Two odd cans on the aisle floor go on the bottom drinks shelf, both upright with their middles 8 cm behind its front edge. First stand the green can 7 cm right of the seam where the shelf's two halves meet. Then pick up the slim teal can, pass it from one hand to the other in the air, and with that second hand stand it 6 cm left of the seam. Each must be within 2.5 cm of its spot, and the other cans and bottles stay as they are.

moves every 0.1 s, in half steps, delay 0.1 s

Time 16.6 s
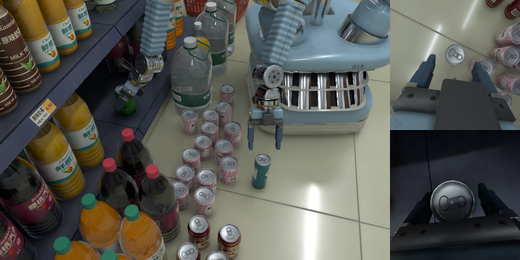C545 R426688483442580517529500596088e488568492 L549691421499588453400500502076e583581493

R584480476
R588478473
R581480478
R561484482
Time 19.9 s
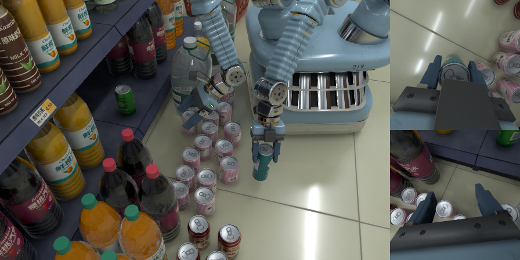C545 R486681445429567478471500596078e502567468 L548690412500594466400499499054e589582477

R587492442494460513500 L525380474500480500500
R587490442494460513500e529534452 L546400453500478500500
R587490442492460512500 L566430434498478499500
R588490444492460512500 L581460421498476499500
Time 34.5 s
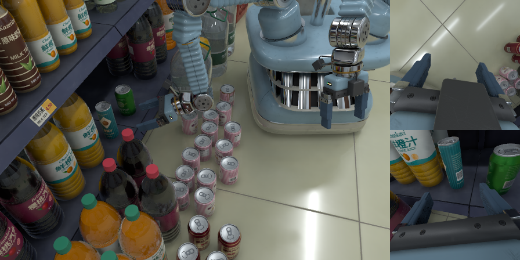C545 R445684453405531495495500600094e492586470 L593647405511594468405500467094e614542481

hold
hold
hold
hold
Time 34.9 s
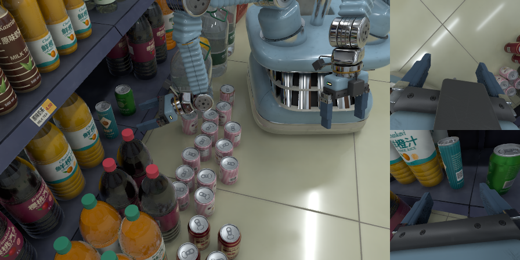C545 R445684453405531495495500600094e492586470 L593647405511594468405500467094e614542481

done
